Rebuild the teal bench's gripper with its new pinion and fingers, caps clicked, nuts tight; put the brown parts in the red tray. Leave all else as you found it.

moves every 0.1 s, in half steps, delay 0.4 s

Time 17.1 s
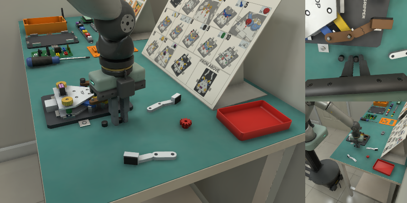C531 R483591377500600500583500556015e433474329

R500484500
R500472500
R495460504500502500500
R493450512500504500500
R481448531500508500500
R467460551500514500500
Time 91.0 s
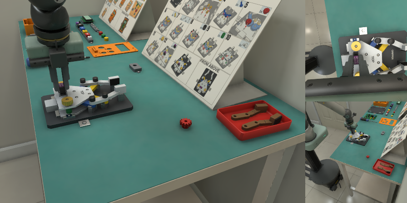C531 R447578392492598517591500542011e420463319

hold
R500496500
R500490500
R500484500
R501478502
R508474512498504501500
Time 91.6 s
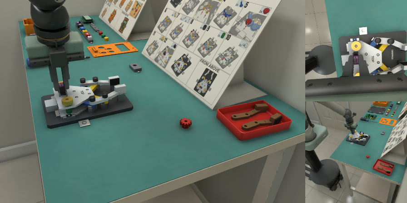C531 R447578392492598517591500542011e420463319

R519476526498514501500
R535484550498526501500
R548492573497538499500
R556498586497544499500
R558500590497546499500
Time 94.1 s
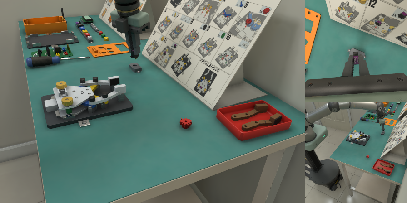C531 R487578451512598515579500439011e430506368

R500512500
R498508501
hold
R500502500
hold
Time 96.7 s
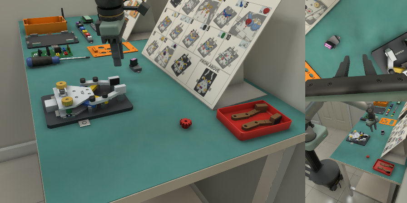C531 R476577429508599511485513402031e420483358

R472498436501588511500
R471500439500586509500
R471500439499586507500
R471500439499588507500
R473498438499588507500e473476480
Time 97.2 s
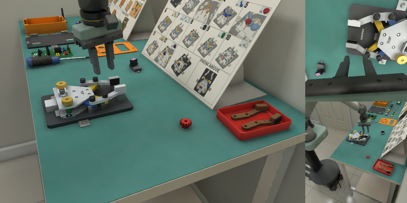C531 R469576414506600507422509438031e410473354

R473500438496586506500
R472500436496586506500
R472500440498584505500
R474498444497578504500
R480500458496558502500e468494502
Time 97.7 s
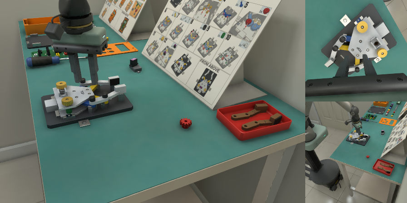C531 R460576395503600503403502525031e400465349

R488500475496536502500e473500513
R495500489498518501500e485502510
hold
hold
hold
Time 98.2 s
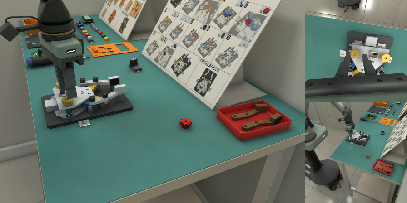C531 R453576381501600500440500580031e392461345

R500506500
R500512500e500508513
R500518500e499512521
R500522500e500512522
R500518500e500512518
R500512500e498510514
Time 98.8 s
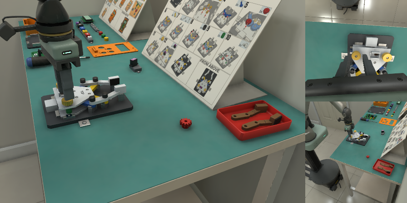C531 R453576380500600500444500583031e390461347

R500506500
hold
hold
R500500500500500500469
hold
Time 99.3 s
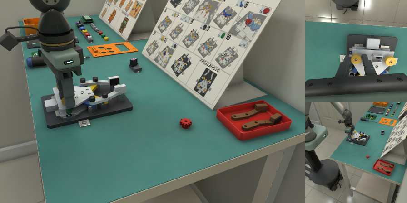C531 R453581380500600500444500583031e389464352

hold
hold
hold
hold
R500500500500454500500
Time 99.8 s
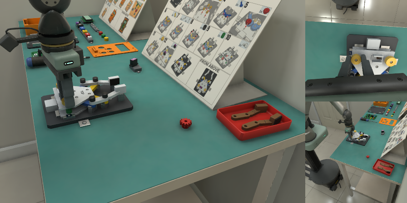C531 R453581380500600500444500583023e389464352

R500500500500408500500
R500500500500392500500
R500500500500390500500
R500500500500392500500
R500500500500392500500
R500500500500392500500
R500500500500392500500
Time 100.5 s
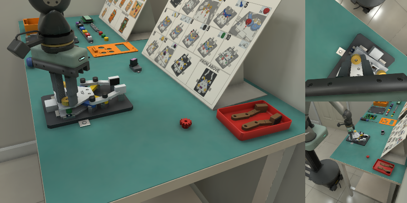C531 R453581380500600500405500532023e393463348

R500500500500392500500
R500500500500392500500
R502500499500392500500
R502500499500390500500
R500500500500392500500
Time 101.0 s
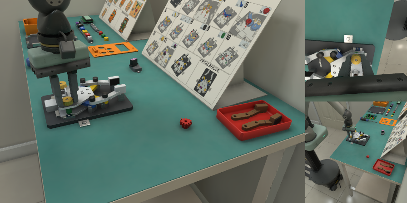C531 R453581380500600500424500435023e398461342

R500500500500392500500
R500500500500390500500
R500500500500392500500
R500500500500392500500
R500500500500392500500
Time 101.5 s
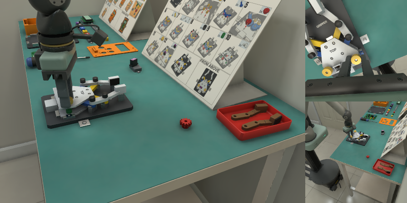C531 R453581380500600500518500402023e403460336

R500500500500392500500
R500500500500392500500
R500500500500392500500
R500500500500390500500
R500500500500392500500
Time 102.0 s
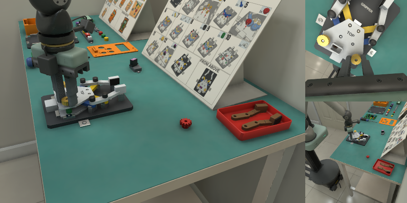C531 R453581380500600500594500465023e408460331

R500500500500392500500
R500500500500392500500
R500500500500392500500
R500500500500392500500
R500500500500392500500
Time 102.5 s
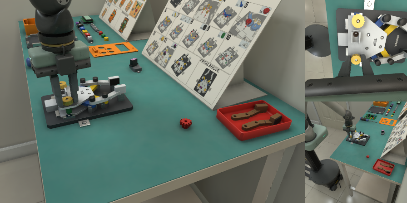C531 R453581380500600500584500555023e414461326

R500500500500392500500
R500500500501390502500
R500500500500390500500
R500500500500400500500
R500500500500438500500
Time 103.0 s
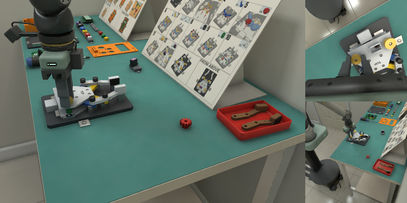C531 R453581380500600500486500599023e419463321

hold
hold
R500500500500500500500
hold
R500500500500500500510
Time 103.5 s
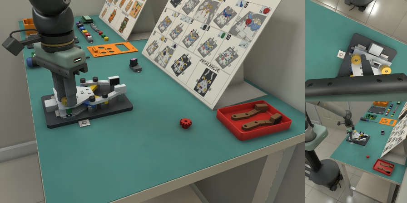C531 R453581380500600500419500559023e426466315

R500500500500500500508
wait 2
R500500500500508500500
R500500500500546500500
R500500500500586500500
R500500500500606500500
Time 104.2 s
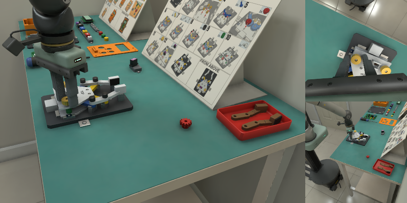C531 R453581380500600500419500558031e426466315

R500500500500608500500
R500500500500608500500
R500500500500608500500
R500500500500608500500
R500500500500608500500
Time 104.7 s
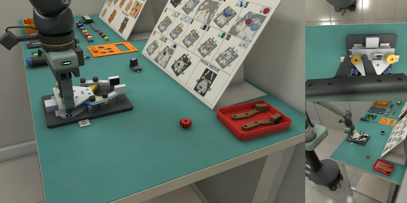C531 R453581380500600500461500592031e422464318

R500500500500610500500
R500500500500610500500
R500500500500608500500
R500500500500608500500
R498500501500608500500
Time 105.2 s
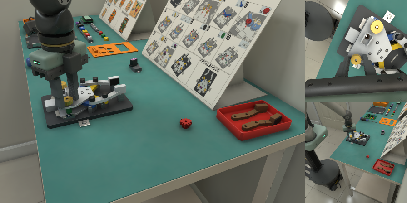C531 R453581380500600500560500580031e416462324

R500500500500608500500
R500500500500608500500
R500500500500608500500
R500500500500608500500
R500500500500608500500
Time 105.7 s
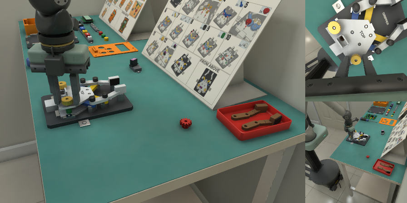C531 R453581380500600501599500489031e410460329

R500500500500608500500
R500500500500608500500
R500500500500608500500
R500500500500610500500e479502525
R500500500500608500500
